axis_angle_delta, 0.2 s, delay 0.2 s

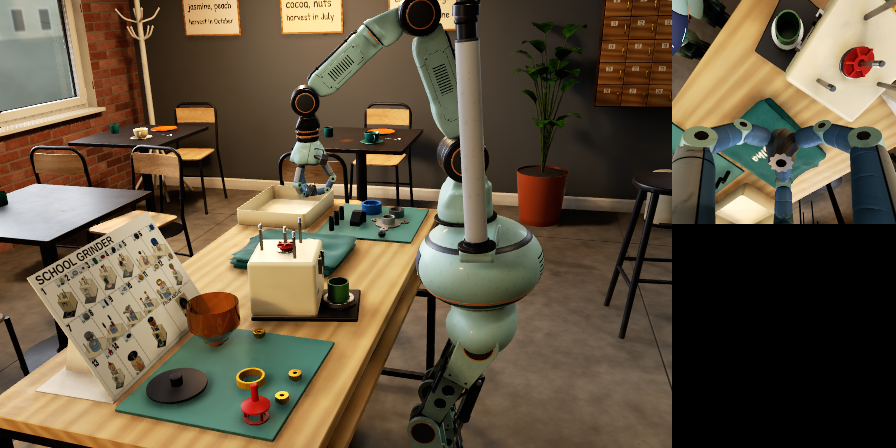R 374 117 269, -1 -2 -100, 96 28 -1, 28, tips 0 -24 132, 18 10 131, -19 10 132. Base. Camera -187 1616 738, 29 -90 -33, -95 -30 -3

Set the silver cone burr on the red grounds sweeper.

position: 1.9 9.9 -1.8; rotation: 0.18 -0.04 -0.98 2.8; gripper: 1.3; thumb: 0.0 1.6 -1.0; index: -1.8 -1.4 -1.5; middle: 2.2 -1.3 -1.8
